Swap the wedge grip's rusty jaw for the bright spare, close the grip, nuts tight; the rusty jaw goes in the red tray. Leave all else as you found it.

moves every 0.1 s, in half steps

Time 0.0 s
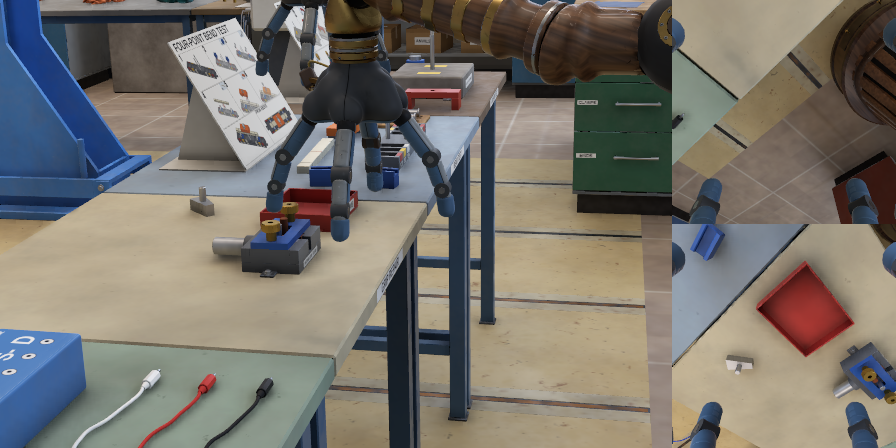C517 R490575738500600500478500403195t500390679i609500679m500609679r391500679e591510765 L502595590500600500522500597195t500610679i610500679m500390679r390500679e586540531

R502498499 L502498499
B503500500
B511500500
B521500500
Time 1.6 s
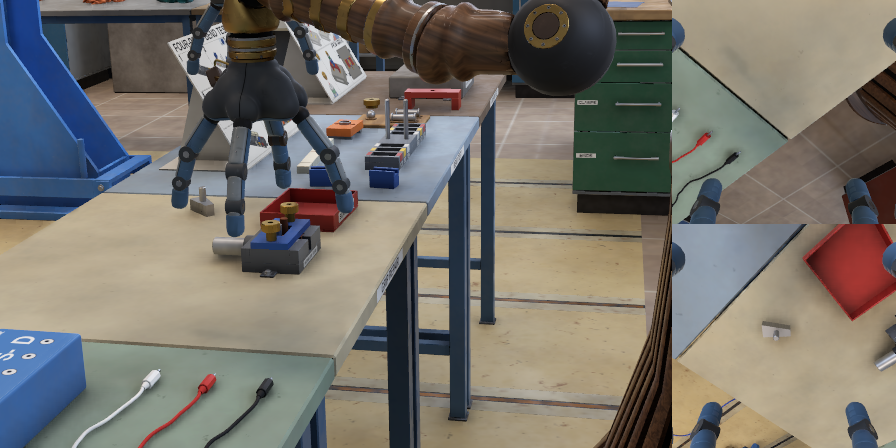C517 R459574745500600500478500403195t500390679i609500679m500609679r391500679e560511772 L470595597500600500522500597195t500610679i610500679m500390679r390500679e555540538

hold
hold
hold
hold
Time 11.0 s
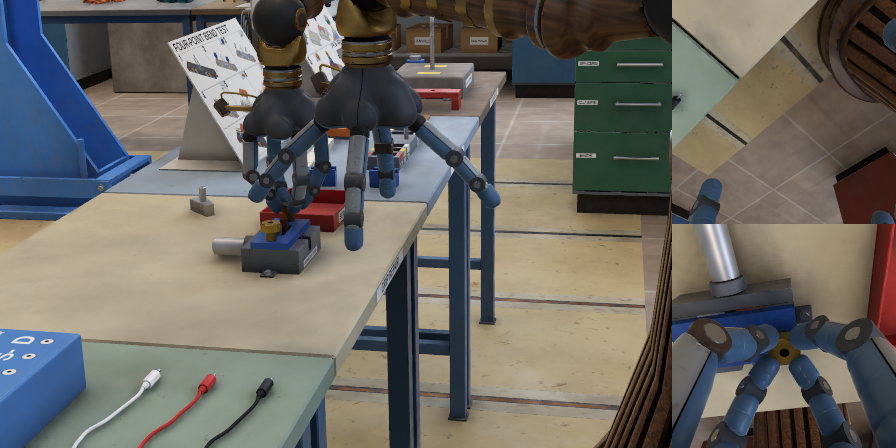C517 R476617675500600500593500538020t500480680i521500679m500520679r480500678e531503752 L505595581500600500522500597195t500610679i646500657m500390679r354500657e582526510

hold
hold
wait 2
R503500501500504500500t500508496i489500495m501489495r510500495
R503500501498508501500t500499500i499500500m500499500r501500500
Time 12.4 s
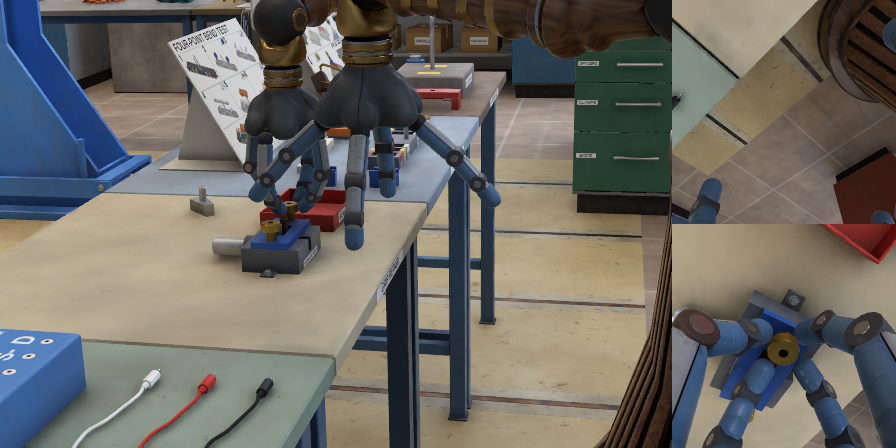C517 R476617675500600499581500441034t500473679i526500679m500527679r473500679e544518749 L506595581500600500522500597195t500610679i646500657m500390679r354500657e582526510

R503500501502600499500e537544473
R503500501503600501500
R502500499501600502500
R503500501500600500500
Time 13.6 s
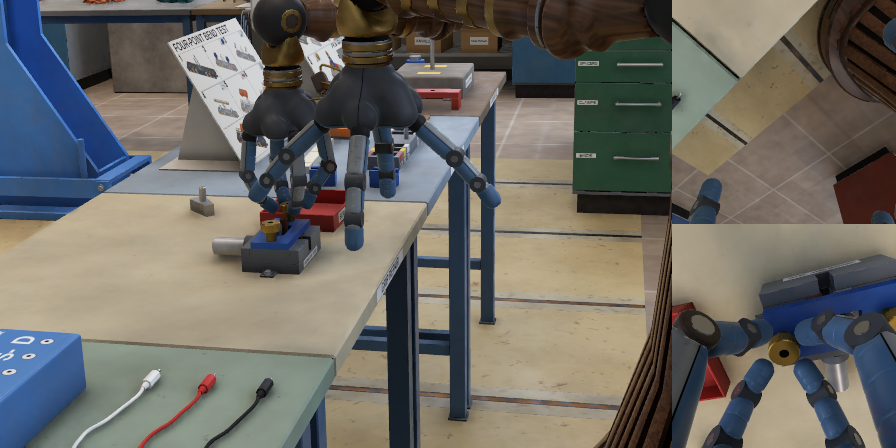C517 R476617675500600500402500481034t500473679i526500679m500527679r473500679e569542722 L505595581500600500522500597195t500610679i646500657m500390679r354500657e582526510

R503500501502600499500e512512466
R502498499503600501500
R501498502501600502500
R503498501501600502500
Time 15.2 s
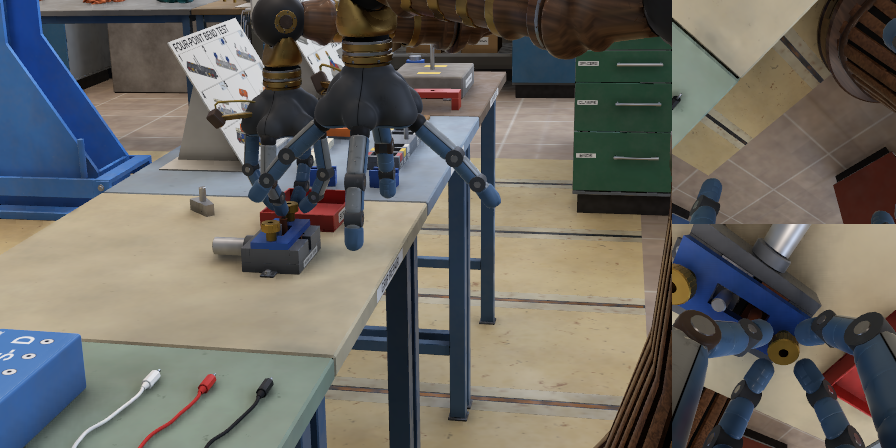C517 R476617675501600500540500591033t500474679i526500679m500527679r473500679e575547707 L505595581500600500522500597195t500610679i646500657m500390679r354500657e582526510

R503500501500494500500i495500500m500495500
R503498501500488500500t500506500i495500500m500495500r506500500e495498510
R503498501500472500500t500501500i494500500m500495500r506500500
R503498501498454501500t500502499i498500499m500499499r502500499
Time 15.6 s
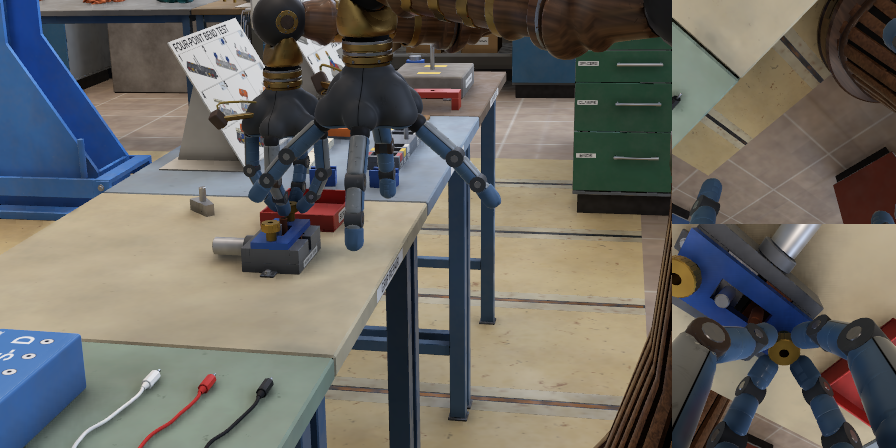C517 R476617675500600500530499596024t500478680i522500680m500522680r479500680e575547708 L505595581500600500522500597195t500610679i646500657m500390679r354500657e582526510

R503500501498430501500t500507496i493500496m500493496r508500495
R503500501500412500500t500511494i487500492m500487493r514500492 L503498501
R503498501500404500500t500513493i482499490m500483491r518500490e488494521
R503498501500400500500i483499491
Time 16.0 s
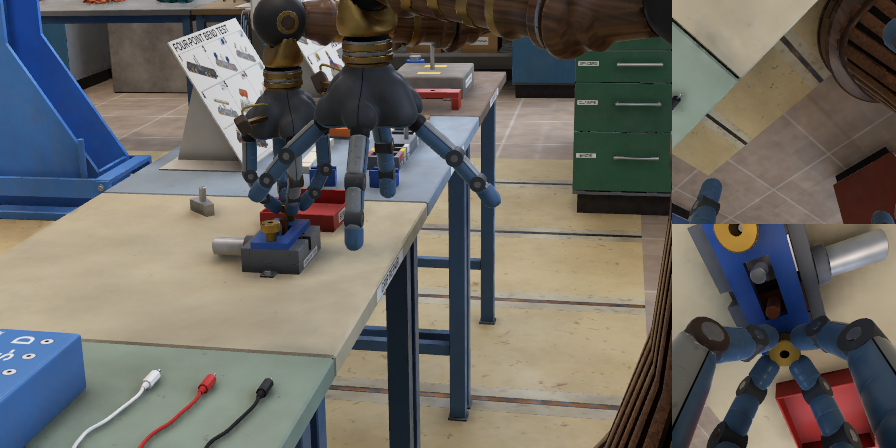C517 R476617675500600500478500597021t500480679i521501679m500521679r480501679e574546710 L505595581500600500522500597195t500610679i646500657m500390679r354500657e582526510

R503496503500400500500
R503496501500400500500
R501496502499398498500e481490532
R503496501499398498500
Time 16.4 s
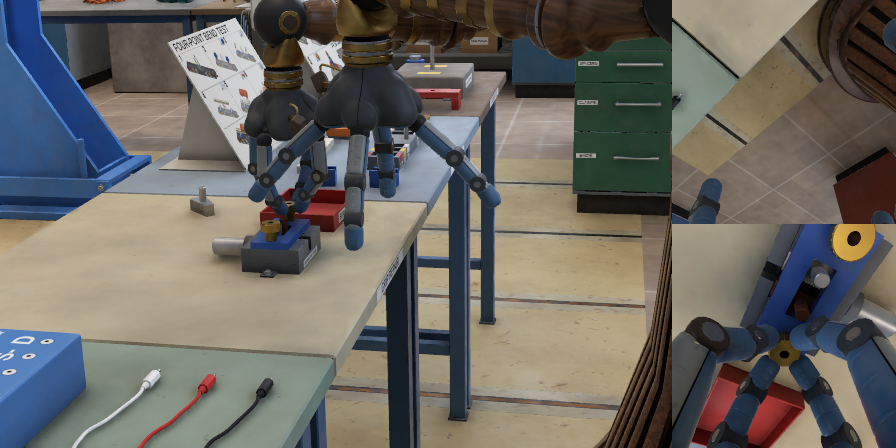C517 R476617675500600500416500554021t500480679i520500679m500521679r480501679e572545715 L505595581500600500522500597195t500610679i646500657m500390679r354500657e582526510

R503496501499398498500e479486537
R503496501500396500500
R503496501498396501500e473480545
R503496501497396499500
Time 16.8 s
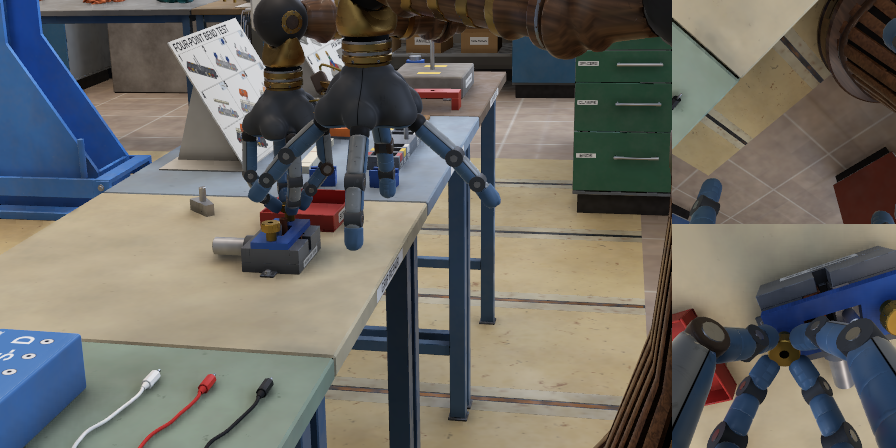C517 R476617675500600500405500469021t500480679i520500679m500521679r480501679e568542723 L505595581500600500522500597195t500610679i646500657m500390679r354500657e582526510

R503496501499394498500
R503496501500394500500e461468552
R503496501500394500500
R503496501499394498500
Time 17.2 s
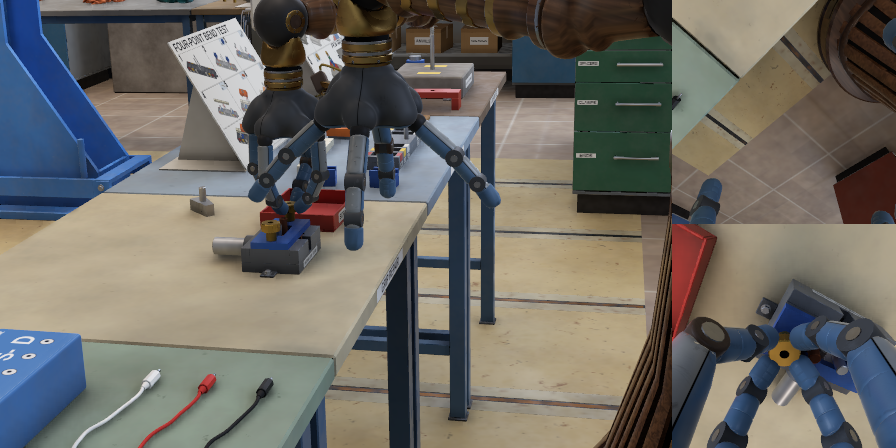C517 R476617675500600501457501410021t500480679i520500679m500520679r480501679e561536734 L505595581500600500522500597195t500610679i646500657m500390679r354500657e582526510

R503496501499394498500
R503496501497394499500
R503496501497394499500e448450541
R503496501499394498500
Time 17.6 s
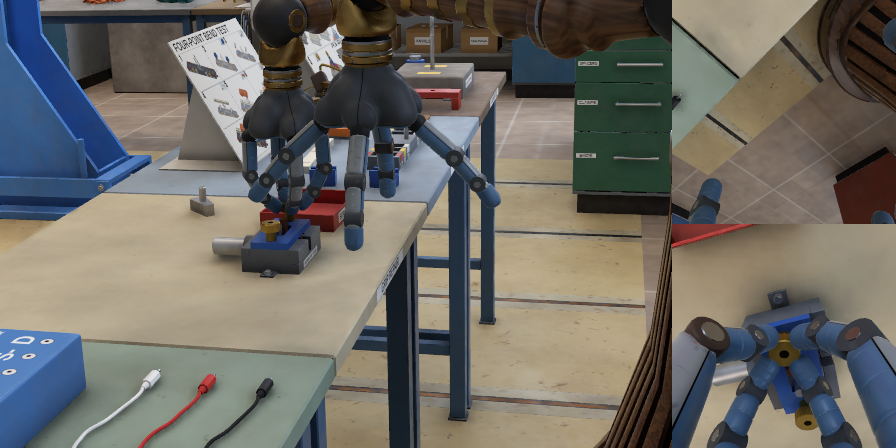C517 R476617675500600500536500407021t500480679i520500679m500520678r480500679e551526744 L505595581500600500522500597195t500610679i646500657m500390679r354500657e582526510

R503496501500394500500
R503496501498396501500
R503496501497396499500t500511494r516498491
R503496501499394498500
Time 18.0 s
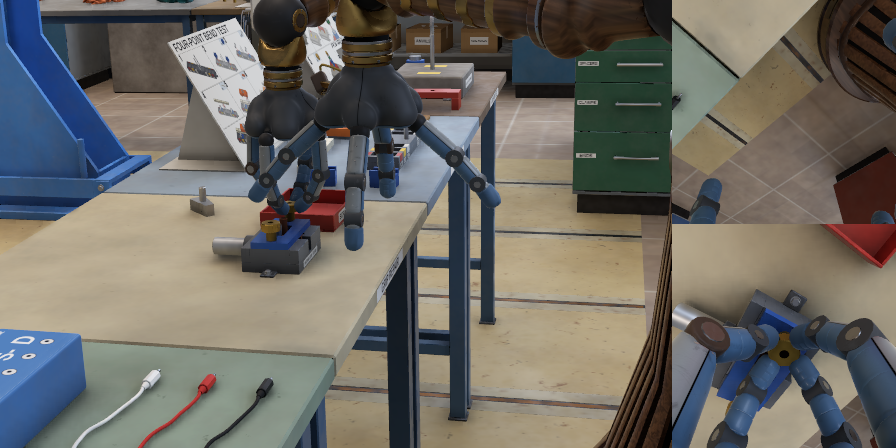C517 R476617675500600500592500461021t500480679i520500679m500520678r480500679e541515750 L505595581500600500522500597195t500610679i646500657m500390679r354500657e582526510

R503496501500394500500
R503496501500394500500
R503496501499418498500
R503496501497462499500
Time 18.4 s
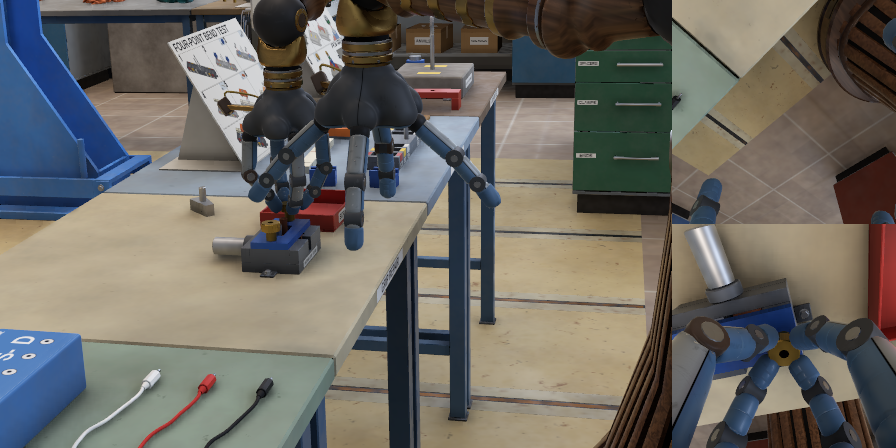C517 R476617675500600501594499534021t500480679i520500679m500520678r480500679e532505752 L505595581500600500522500597195t500610679i646500657m500390679r354500657e582526510

R503496501498492501500
hold
hold
hold
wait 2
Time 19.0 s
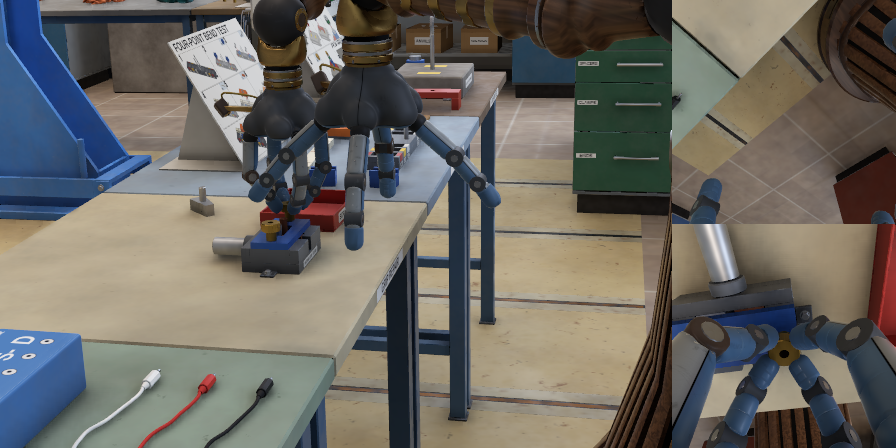C517 R476617675500600500593500537021t500480679i521500679m500520678r480500679e532504752 L505595581500600500522500597195t500610679i646500657m500390679r354500657e582526510

R503494501
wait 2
R503496501500502500500t500506497i491500496m500492496r508500496
R503498501500506500500t500499500i499500500m500499500r501500500
R503498501500514500500i501500500m500501500r499500500
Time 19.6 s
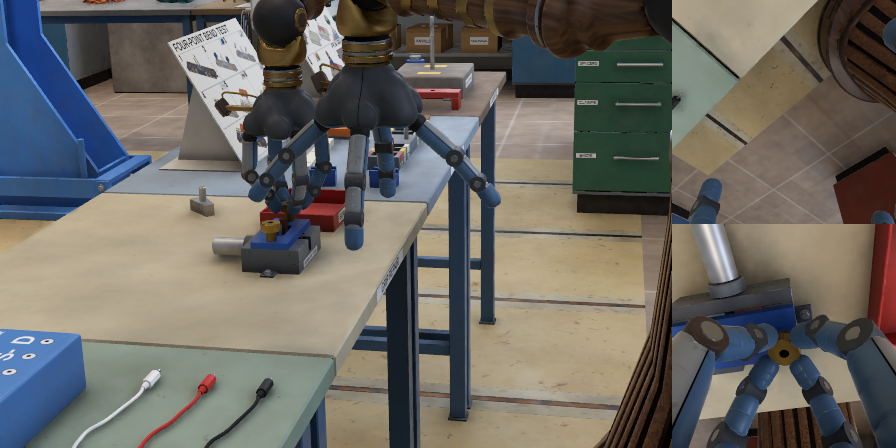C517 R476617675500600500594500534023t500478679i522500680m500521679r479500680e532505752 L505595581500600500522500597195t500610679i646500657m500390679r354500657e582526510

R503498501500528500500t500499500i501500500m500501500r499500500
R503500501500558500500t500498499i502500499m500502499r498499499
R503500501500586500500t500497499i503500499m500503499r497499499e531538492
R503500501501598502500t500496500i505501500m500505500r495500500
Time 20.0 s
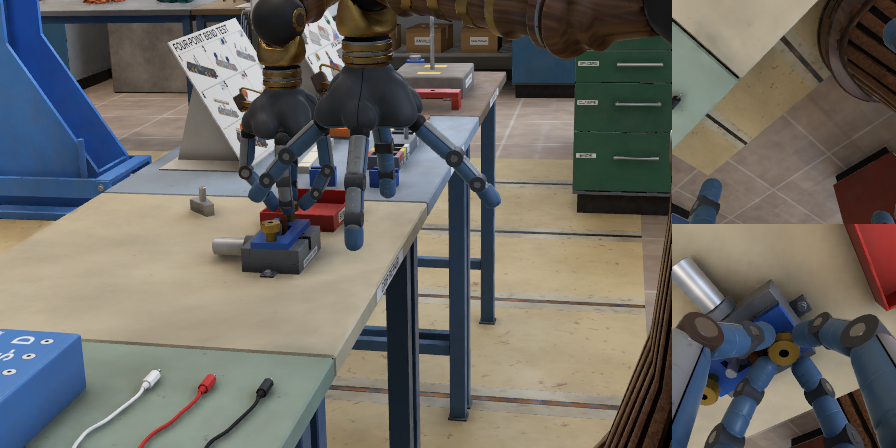C517 R476617675500600500599500485029t500475678i524499679m500524678r476500679e537510751 L505595581500600500522500597195t500610679i646500657m500390679r354500657e582526510

R503498501501600502500i503501500
R503498501500600500500
R503500501500600500500
R503502501503600501500
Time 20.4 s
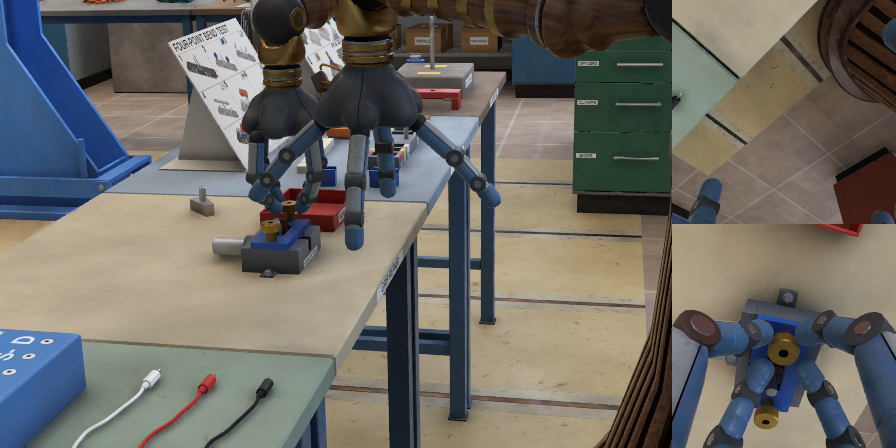C517 R476617675500600499560499420034t500473679i526500679m500527679r473500679e547521748 L505595581500600500522500597195t500610679i646500657m500390679r354500657e582526510

R503500501503600501500
R502498499500600500500e539542466
R502498499500600500500
R503500501503600501500
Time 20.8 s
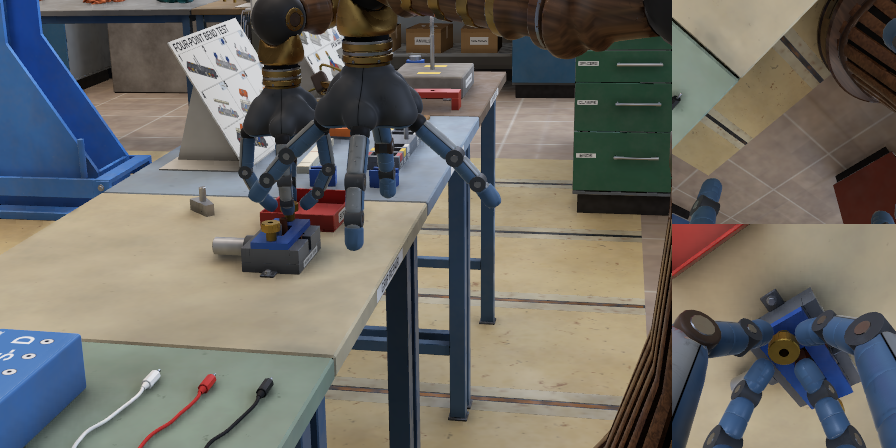C517 R476617675501600499488500401034t500473679i527500679m500527679r473500679e556531740 L505595581500600500522500597195t500610679i646500657m500390679r354500657e582526510

R504500501503600501500
R504500501501600502500e533532455
R503500501501600502500
R503500501500600500500
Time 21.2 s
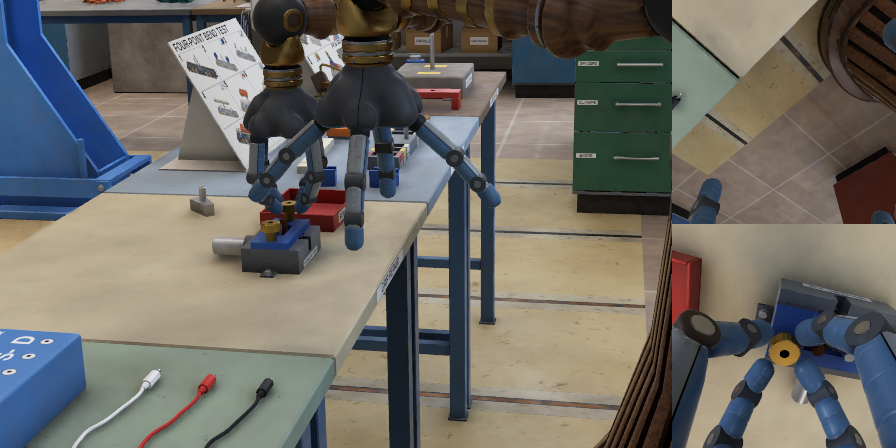C517 R476617675500600499422500437034t500473679i527500679m500527679r473500679e565539730 L505595581500600500522500597195t500610679i646500657m500390679r354500657e582526510

R502500499500600500500
R502498499503600501500e519518457
R503498501503600501500
R503498501501600502500
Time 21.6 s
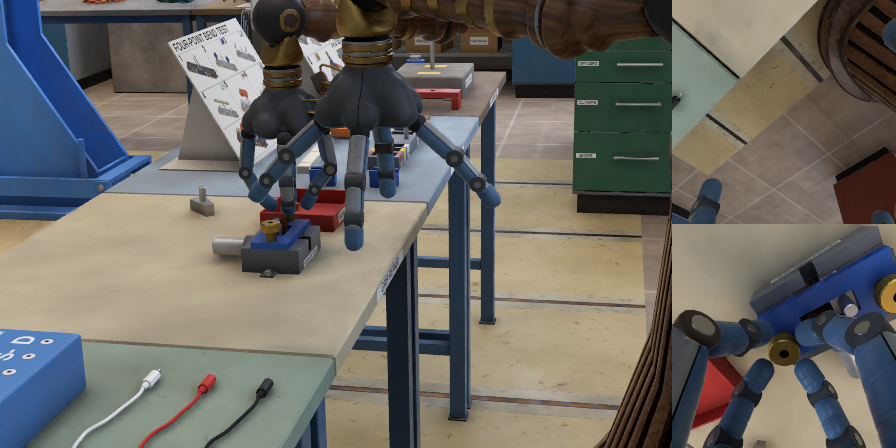C517 R476617675500600500400500510034t500473679i527500679m500527679r473500679e570543720 L505595581500600500522500597195t500610679i646500657m500390679r354500657e582526510

R503500501501600502500
R503500501500600500500e507506477
R503498501500600500500
R503498501501600502500
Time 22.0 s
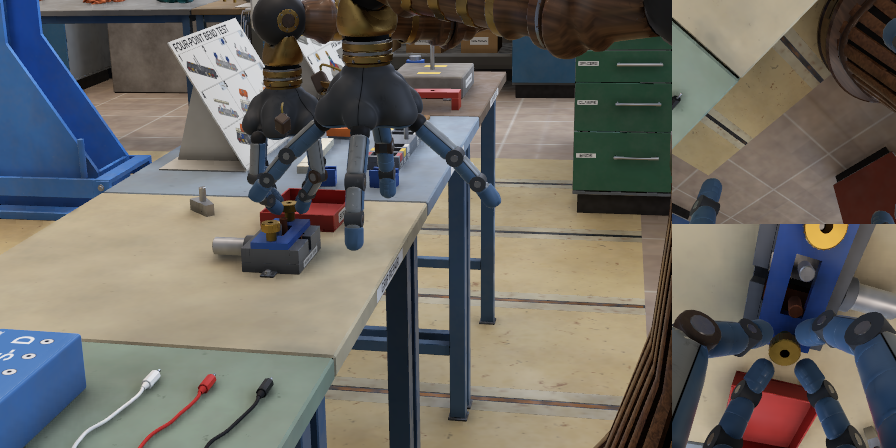C517 R476617675500600499435501576034t500473679i527500679m500527679r473500679e573545713 L505595581500600500522500597195t500610679i646500657m500390679r354500657e582526510

R503500501503600501500
R503498501500600500500
R503498501500600500500e501502489
R503498501501598502500
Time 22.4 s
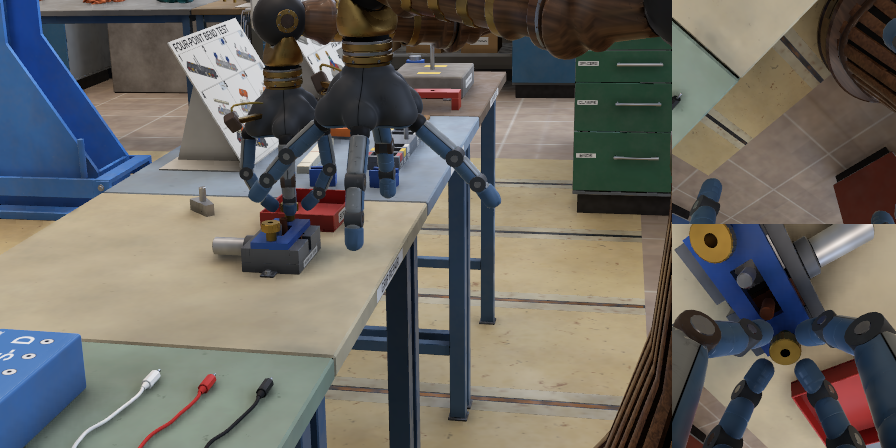C517 R476617675501600500506500600034t500473679i527500679m500527679r473500679e575546709 L505595581500600500522500597195t500610679i646500657m500390679r354500657e582526510

R501500502501592502500
R503500501500558500500
R503498501500520500500
hold
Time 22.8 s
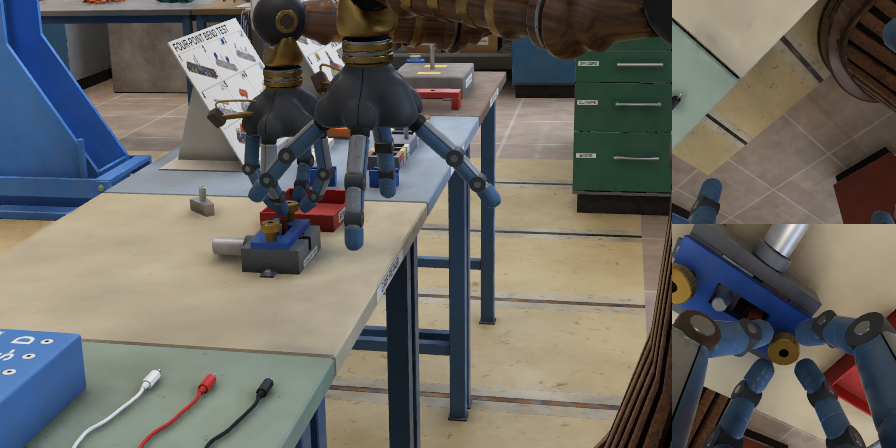C517 R476617675500600500541500591034t500473679i527500679m500527679r473500679e575547707 L505595581500600500522500597195t500610679i646500657m500390679r354500657e582526510

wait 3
R503500501
hold
R503500501
hold
hold
Rt500503500i498500500m500498500r503500500
R503500501500498500500t500505500i495500500m500495500r506500500
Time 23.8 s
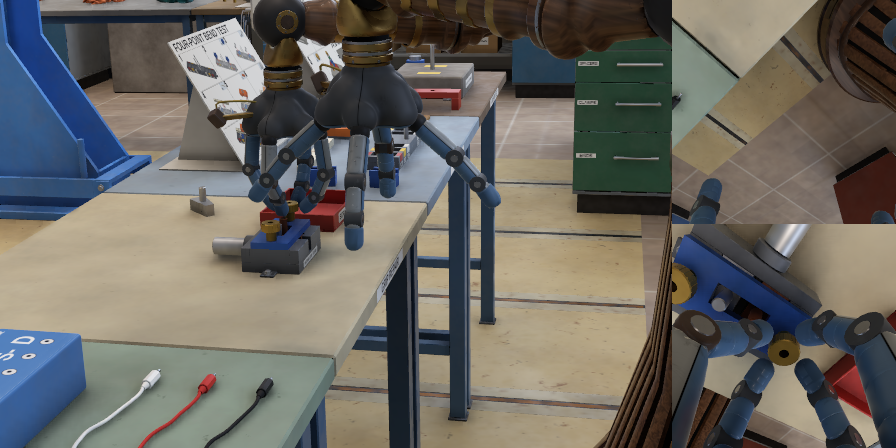C517 R476617675500600500540500592034t500474679i527500679m500527679r473500679e575547707 L505595581500600500522500597195t500610679i646500657m500390679r354500657e582526510

R503500501500494500500t500505500
R503498501500490500500t500505500i495500500m500495500r506500500
R503498501500474500500t500500499i495500500m500495500r506500500
R503498501500452500500t500500499i500499499m500495499r502500499
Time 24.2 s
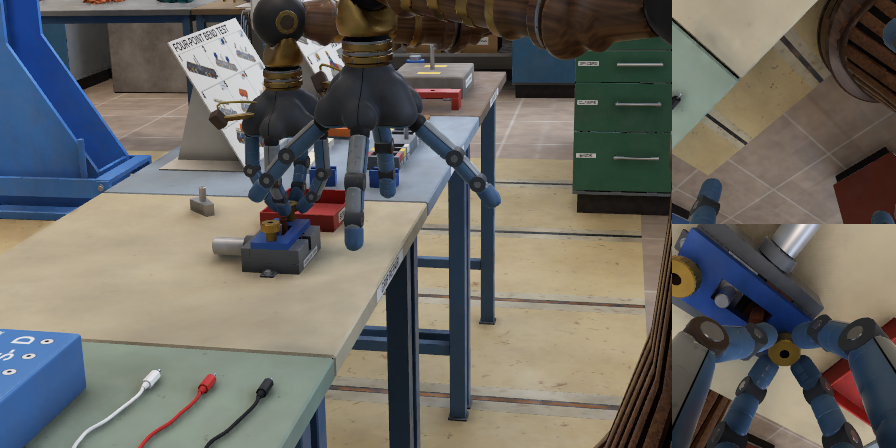C517 R476617675500600500530500595024t500478680i522501680m500522680r479500680e575547707 L505595581500600500522500597195t500610679i646500657m500390679r354500657e582526510

R503498501500430500500t500505498i495499497m500496498r506500497e493496515
R503500501498412501500t500510496i489499494m500491494r512500493
R501498502498404501500t500513494i482499491m500484491r517500490
R501498502500400500500i482499491m500484491r517500490e488494521
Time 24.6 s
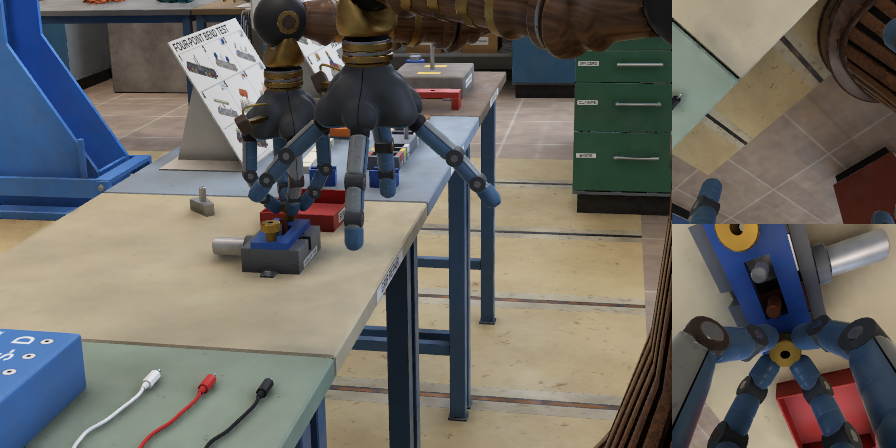C517 R476617675500600500469500595021t500480679i521501679m501521679r480500679e574546710 L505595581500600500522500597195t500610679i646500657m500390679r354500657e582526510

R501498502500400500500
R503498501500400500500
R503496501500398500500m500484491e484492529
R503496501500398500500
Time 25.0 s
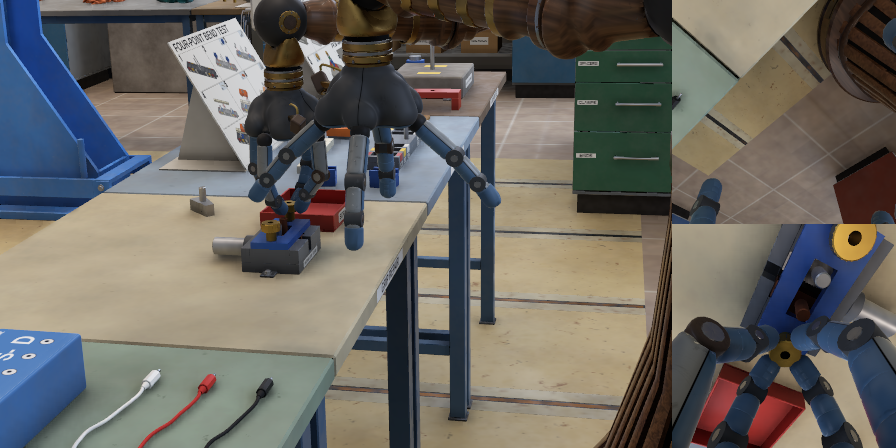C517 R476617675500600500416500555021t500480679i521501679m500521679r480501679e573545715 L505595581500600500522500597195t500610679i646500657m500390679r354500657e582526510

R503498501500398500500
R502496499500396500500e476482540
R502496499499396498500
R503498501499394498500
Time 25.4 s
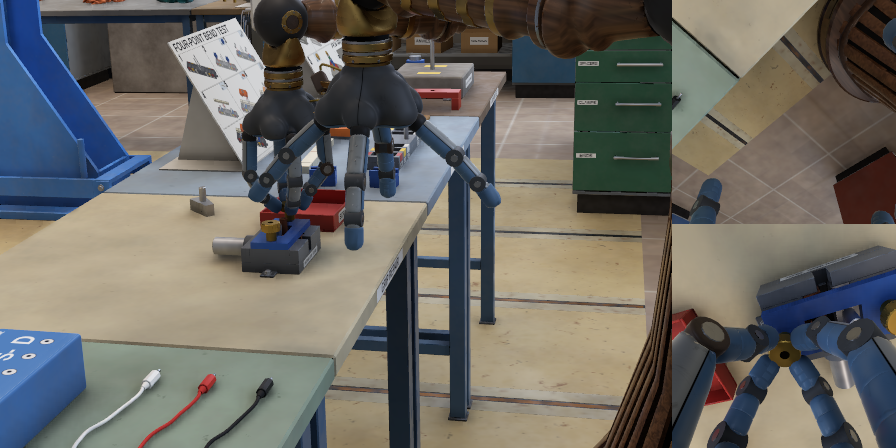C517 R476617675500600501405500469021t500480679i521501679m500521678r480500679e568542723 L505595581500600500522500597195t500610679i646500657m500390679r354500657e582526510

R502496499497394499500e468476549
R502496499497394499500
R503496501500394500500
R504496501500394500500e456460551
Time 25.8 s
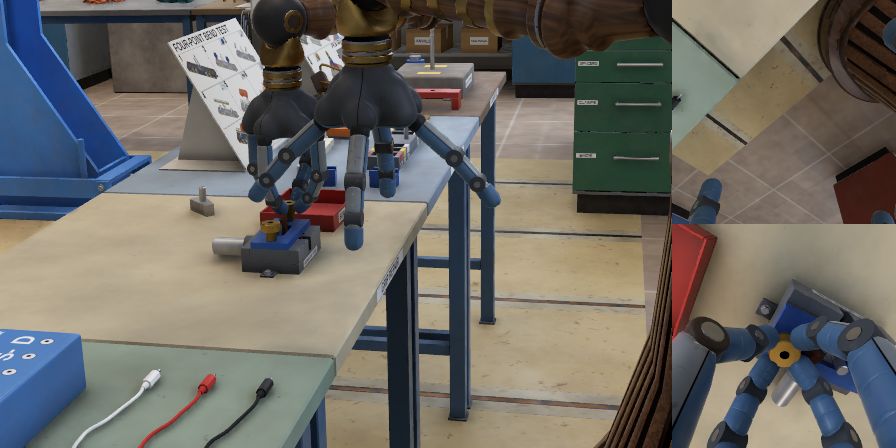C517 R476617675500600501457501410021t500480679i521501679m500521678r480500679e562536733 L505595581500600500522500597195t500610679i646500657m500390679r354500657e582526510

R504496501497394499500
R502498499497394499500
R504496499499394498500
R504496501500394500500
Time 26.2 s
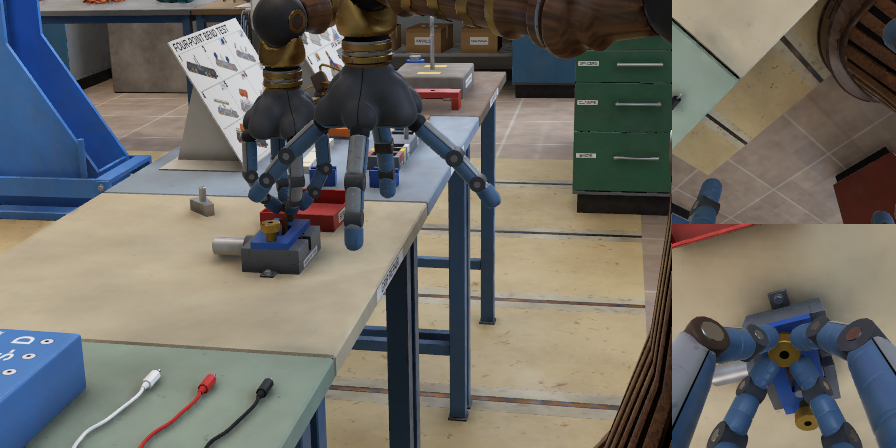C517 R476617675500600501527501404021t500480679i521501679m500520678r480500679e552527743 L505595581500600500522500597195t500610679i646500657m500390679r354500657e582526510

R504496501497396499500
R504496501497396499500
R503498501499394498500e447444524
R503496501499394498500
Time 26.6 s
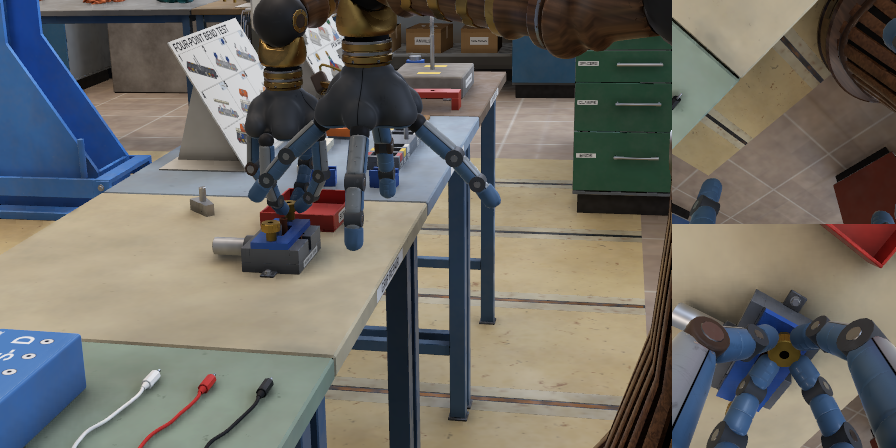C517 R476617675500600501588501452021t500480679i521501679m500520678r480500679e541516750 L505595581500600500522500597195t500610679i646500657m500390679r354500657e582526510

R503496501499394498500
R503496501497394499500
R503496501498418501500
R503496501498462501500
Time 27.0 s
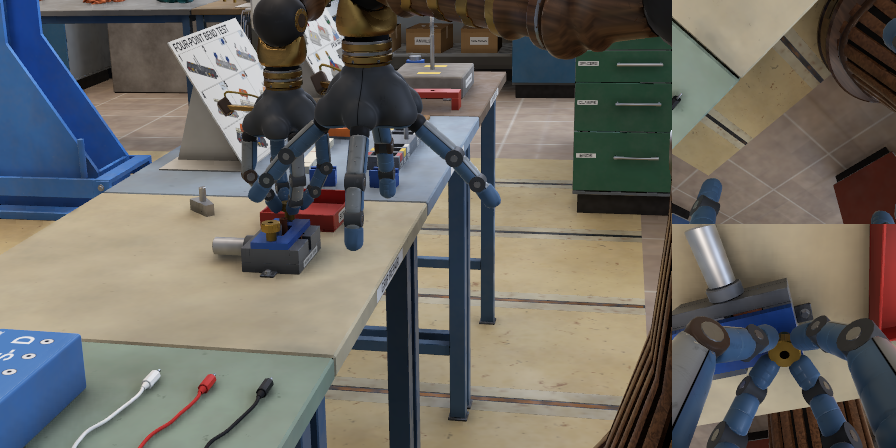C517 R476617675500600500596500529021t500480679i521501679m500520678r480500679e532505752 L505595581500600500522500597195t500610679i646500657m500390679r354500657e582526510

hold
hold
R503498501t500508496i487499493m501488494r513500493
R503500501500506500500t500503499i496500498m500496498r504500498
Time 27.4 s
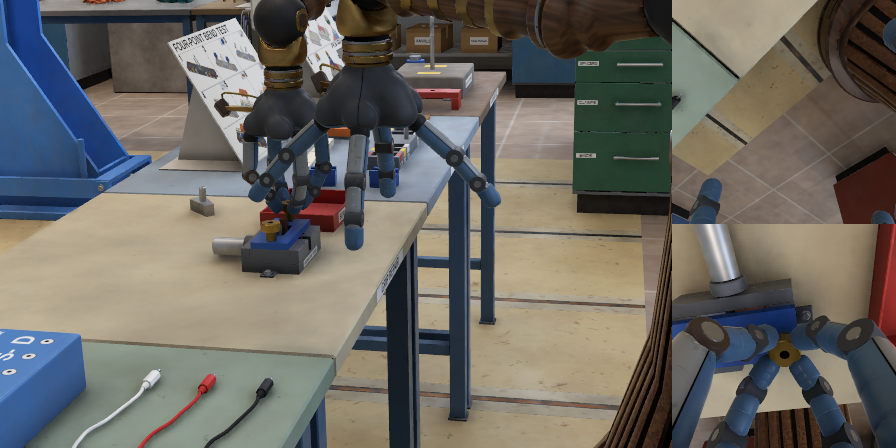C517 R476617675500600500593500538021t500480679i521501679m500520678r480500679e532505753 L505595581500600500522500597195t500610679i646500657m500390679r354500657e582526510

R503500501500516500500t500499500i501500500m500501500r499500500
R503500501500528500500t500499500i501500500r499500500
R503500501500558500500t500498500i502501500m499502500r498499500
R503500501500586500500t500498500m499502500r498499500
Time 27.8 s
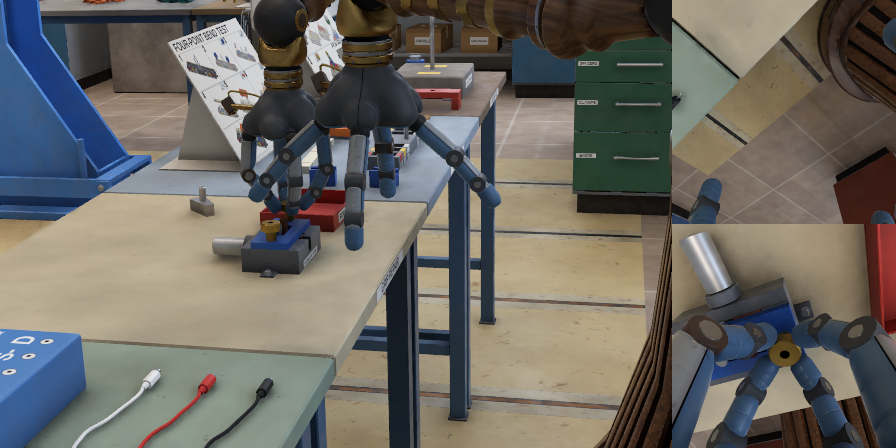C517 R476617675500600500599500513025t500478679i523500679m501522679r478501679e535509752 L505595581500600500522500597195t500610679i646500657m500390679r354500657e582526510

R503498501500598500500t500496500i504500500m499505500r495500500e535544486
R503498501500600500500m500504500
R503500501500602500500
R503500501502600499500
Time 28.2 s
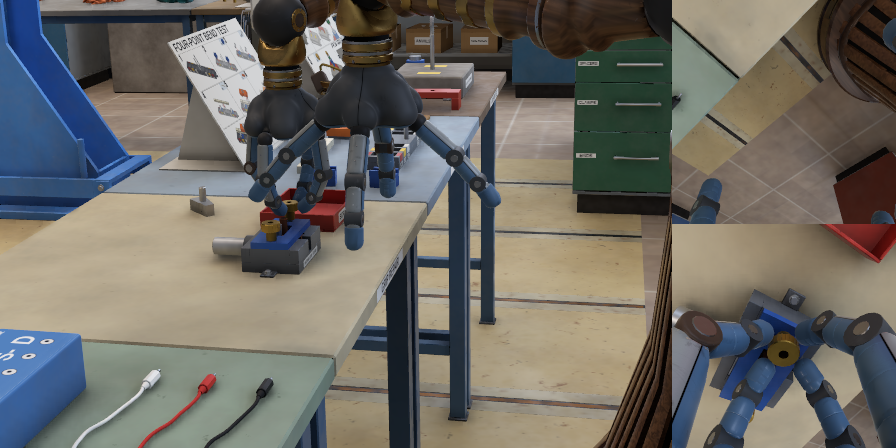C517 R476617675500600499580499441033t500474679i527500679m500527678r474500679e545519749 L505595581500600500522500597195t500610679i646500657m500390679r354500657e582526510

R501500502503600501500
R503500501503600501500
R504500501501600502500
R503498501501600502500e538538462
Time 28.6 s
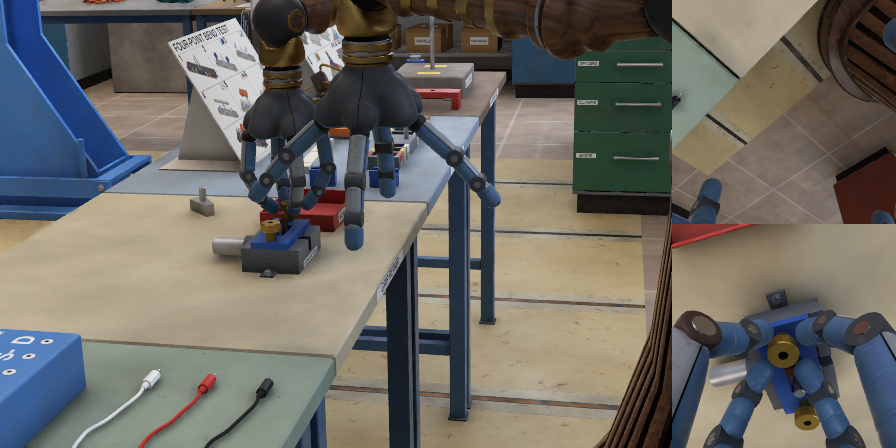C517 R476617675500600500516500401033t500474679i527500679m500527679r474500679e555530741 L505595581500600500522500597195t500610679i646500657m500390679r354500657e582526510

R502498499500600500500
R502500499500600500500
R503502501503600501500
R503500501503600501500
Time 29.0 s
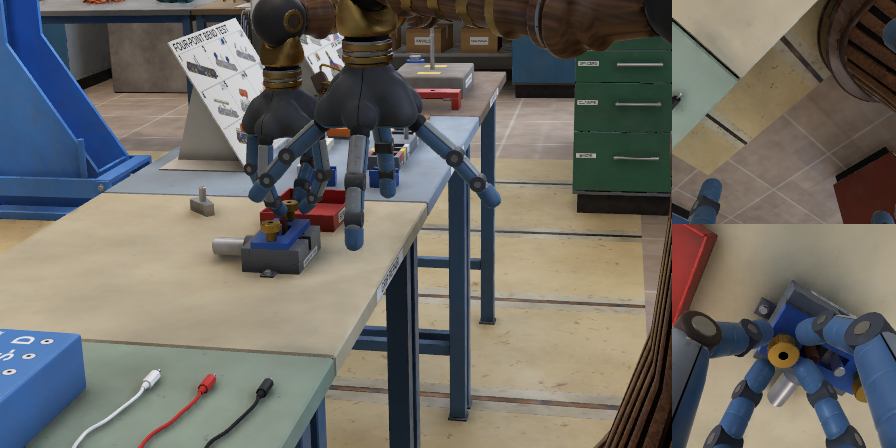C517 R476617675501600499443500418033t500474679i527500679m500527679r474500679e563538731 L505595581500600500522500597195t500610679i646500657m500390679r354500657e582526510

R503498501501600502500e525524456
R503498501501600502500
R503498501500600500500
R502500499500600500500
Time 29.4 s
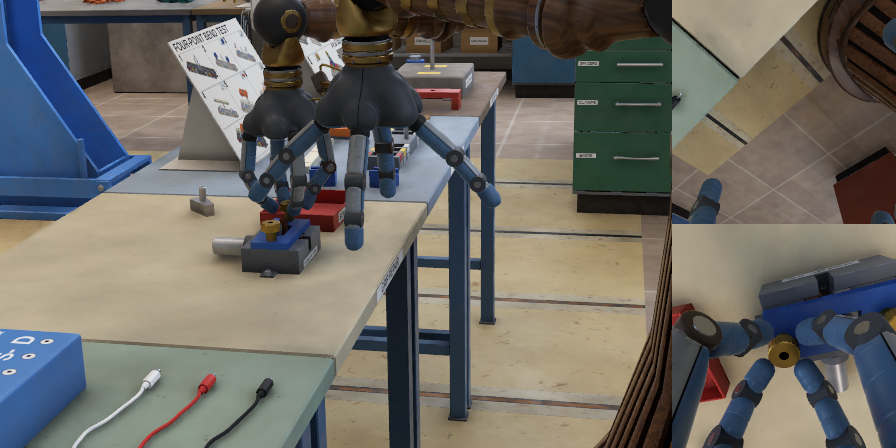C517 R476617675500600499402500481033t500474679i527500679m500527679r474500679e570543721 L505595581500600500522500597195t500610679i646500657m500390679r354500657e582526510

R503500501503600501500e511510469
R503500501503600501500
R501498502501600502500
R502498499500600500500
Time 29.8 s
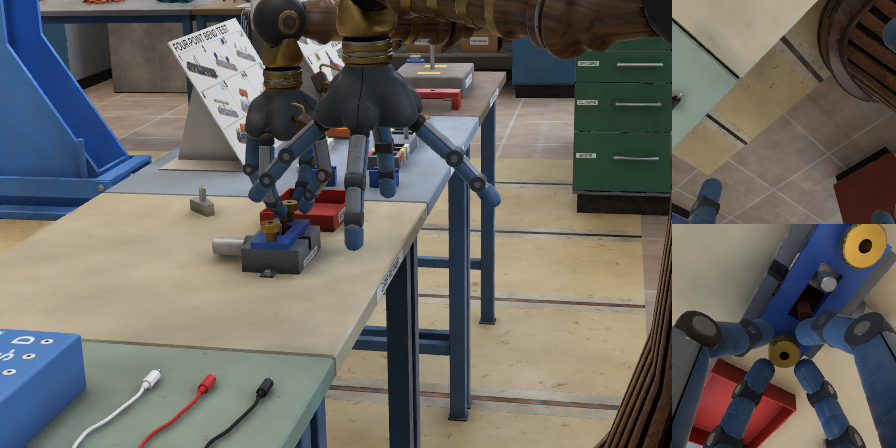C517 R476617675500600500411500546033t500474679i527500679m500527679r474500679e573545714 L505595581500600500522500597195t500610679i646500657m500390679r354500657e582526510

R504498501500600500500
R503500501501600502500e506504485
R503500501501600502500
R503498501501600502500
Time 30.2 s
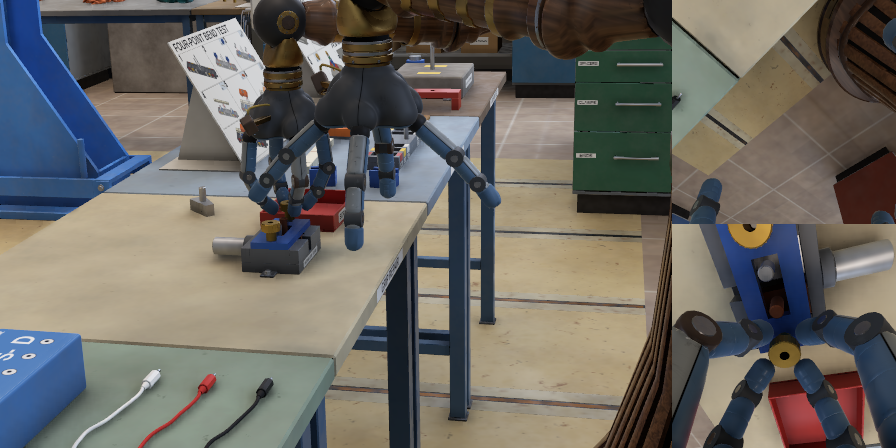C517 R476618675500600500469500595033t500474679i527500679m500527679r474500679e574546710 L505595581500600500522500597195t500610679i646500657m500390679r354500657e582526510

R502498499500598500500
R503498501500592500500
R503498501501558502500
R503500501501520502500
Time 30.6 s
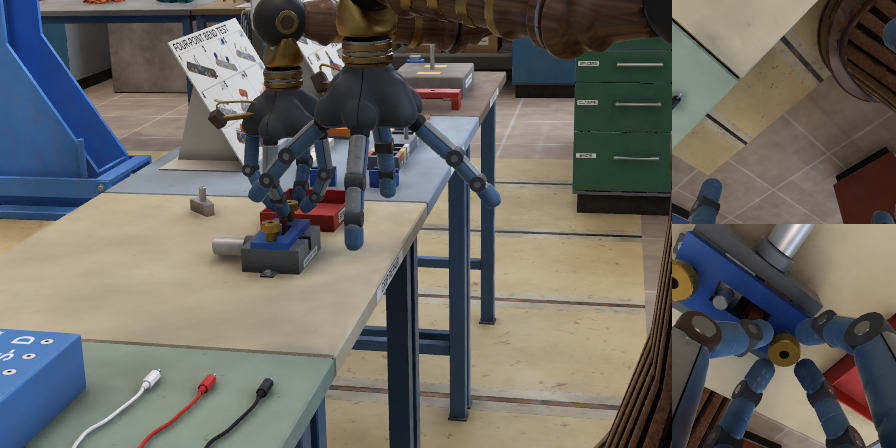C517 R476617675500600500540500592033t500474679i527500679m500527679r474500679e576547707 L505595581500600500522500597195t500610679i646500657m500390679r354500657e582526510

hold
hold
R501498502500498500500t500506500i494500500m500496501r506500500
R503498501500496500500
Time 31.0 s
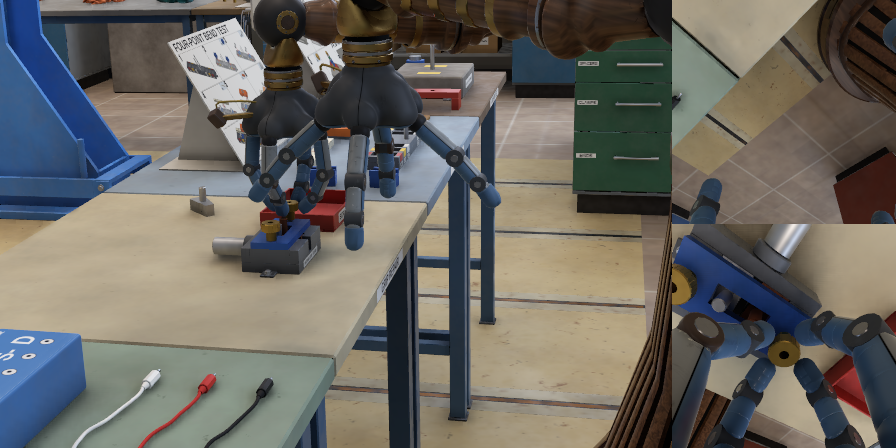C517 R476617675500600500540500592029t500477679i525500680m500525679r476500679e575547707 L505595581500600500522500597195t500610679i646500657m500390679r354500657e582526510

R503498501500494500500t500506500i494500500m500495500r506500500
R503500501500490500500t500501499i493500499m500493499r506500499
R503500501500474500500i498500499m500494499r502500499
R503500501500452500500t500505498i495499497m500497498r505500497
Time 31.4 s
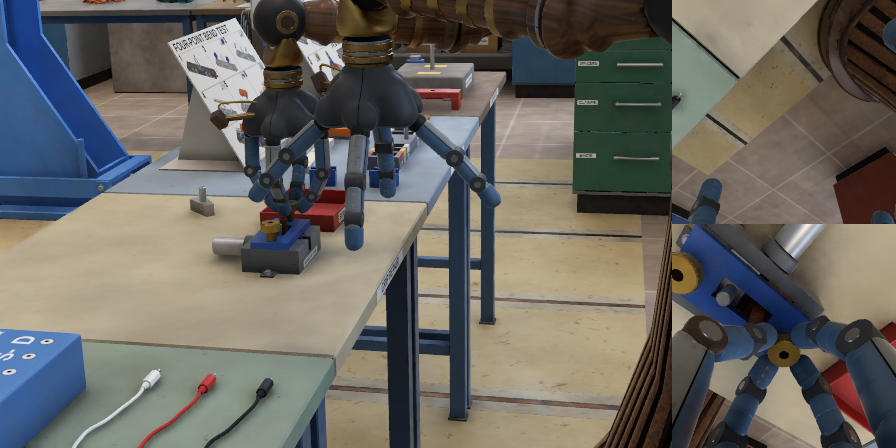C517 R476617675500600500525500597024t500478679i522500680m500521680r479500680e575547707 L505595581500600500522500597195t500610679i646500657m500390679r354500657e582526510

R503500501500430500500t500510496i489499494m500492495r511500494e491496516
R503498501500412500500t500513494i483499491m500486491r517500491
R503498503500404500500t500513493i481499490m500483490r518499490
R503498501500400500500t500512494m500484492
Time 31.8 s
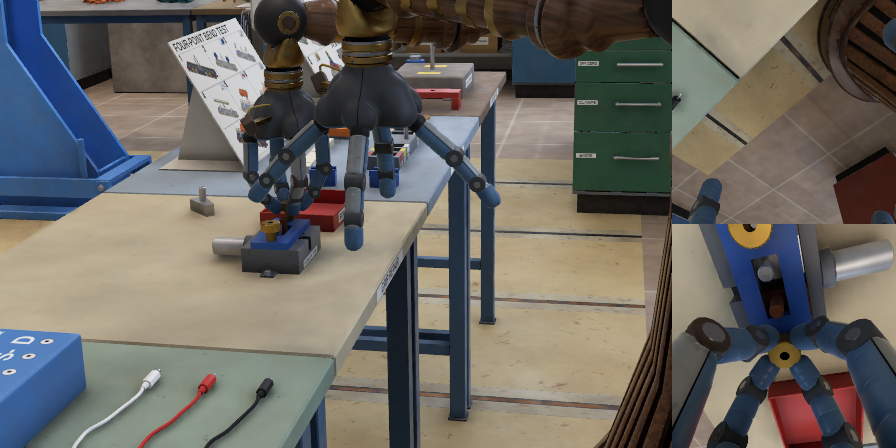C517 R476618675500600500460500592021t500480679i521500679m500521678r480501679e575546710 L505595581500600500522500597195t500610679i646500657m500390679r354500657e582526510

R503498501500400500500r517499491e486492526
R503498501499400498500
R503498501499398498500
R501498502500398500500
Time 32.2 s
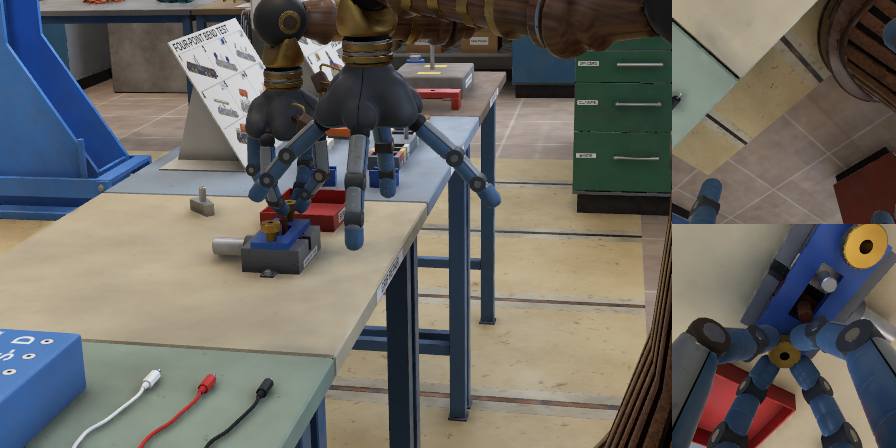C517 R476617675500600500407500537021t500480679i520501679m500521679r480501679e572545715 L505595581500600500522500597195t500610679i646500657m500390679r354500657e582526510

R503498501500398500500e482490534
R503498501500396500500
R503498501499394498500
R503498501499394498500e469478546
